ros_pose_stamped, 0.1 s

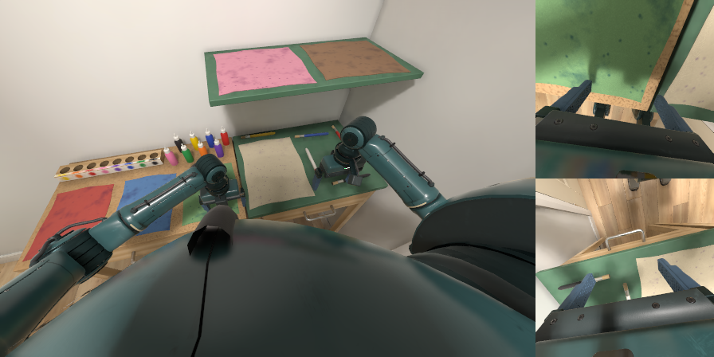R 377 -298 908, 0 0 -100, 0 100 0, 110. L 412 60 830, 0 0 -100, 0 -100 0, 110. Base. Head -13 54. Camera 100 -16 1394, 57 -13 -81, -22 -97 0
right_pose: {position: {x: 0.3773, y: -0.2976, z: 0.9076}, orientation: {x: 0.000, y: 1.000, z: 0.000, w: 0.000}}
right_gripper: {position: 0.1100}
left_pose: {position: {x: 0.4121, y: 0.0601, z: 0.8302}, orientation: {x: 1.000, y: 0.000, z: 0.000, w: 0.000}}
left_gripper: {position: 0.1100}
base: {forward: 0.0000, left: 0.0000, turn_left: 0.000}
head: {pan: -0.226, tilt: 0.945}

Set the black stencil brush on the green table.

right_pose: {position: {x: 0.3778, y: -0.2998, z: 0.9066}, orientation: {x: 0.009, y: 1.000, z: 0.000, w: 0.000}}
left_pose: {position: {x: 0.4121, y: 0.0602, z: 0.8302}, orientation: {x: 1.000, y: 0.000, z: 0.000, w: 0.000}}
base: {forward: 0.0002, left: 0.0001, turn_left: 0.000}
